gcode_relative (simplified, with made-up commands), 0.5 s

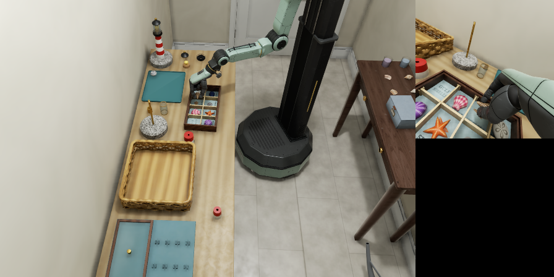R 625 53 83, 11 22 -97, 94 -33 3, 3, tips 19 40 149, 21 72 151, 8 52 83, -13 49 74. Base. Camera 1041 1440 1522, -20 -59 -79, -94 33 0

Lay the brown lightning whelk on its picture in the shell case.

G91 G1 X2.3 Y-4.0 Z-1.1 A1.2 B0.8 C-6.3 S0.0
